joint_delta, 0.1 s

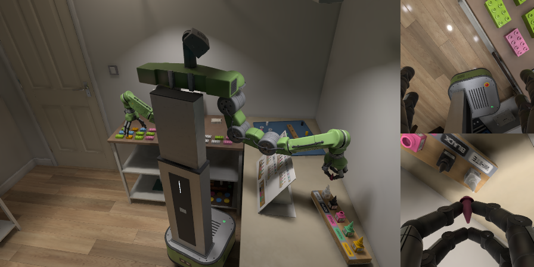R joints 94 17 54 49 139 146 -31, 117 -732 217, 28 -13 -95, 40 92 -1, 6, tips 18 -11 146, 18 12 146, -18 5 144, -18 -5 144. L joints 91 -36 88 64 69 -158 141, 77 543 161, 0 0 -100, 96 -30 0, 126, tips 18 74 147, 18 -74 147, -18 -74 147, -18 74 147. Torso joints 715. Base. Camera -972 -648 1061, 72 44 -54, 49 -87 -5

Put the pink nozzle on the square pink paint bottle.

R557645382414558433495494t500518491i500470483m500478487r500521488 L500500499502499501500500 B500500500
